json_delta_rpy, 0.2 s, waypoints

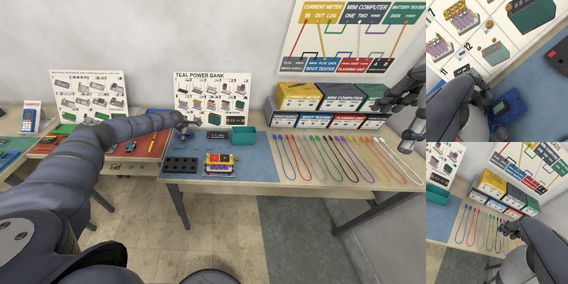R 445 -193 440, 0 0 -100, 100 0 0, 96, tips 15 -12 123, 21 106 124, 4 106 125, -13 107 122, -28 104 102. L 690 396 5, -2 6 -100, -96 -28 0, 32, tips 16 -15 108, 15 -80 110, 6 -43 74, -10 -40 66, -21 -39 60. Base. Camera 126 28 620, 66 24 -71, 34 -94 0

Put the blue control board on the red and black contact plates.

{"right": {"position": {"x": -0.8, "y": 0.4, "z": 0.2}}, "left": {"position": {"x": 0.4, "y": 0.6, "z": -1.5}, "rotation": {"roll": 0.6, "pitch": 0.1, "yaw": 0.1}, "thumb": {"thumb_x": 0.0, "thumb_y": 0.1, "thumb_z": 0.0}, "index": {"index_x": 0.1, "index_y": 0.6, "index_z": -0.4}, "middle": {"middle_x": 0.0, "middle_y": -0.5, "middle_z": -0.5}, "ring": {"ring_x": -0.4, "ring_y": -0.2, "ring_z": -1.2}, "little": {"little_x": 0.2, "little_y": 0.0, "little_z": -1.6}}}
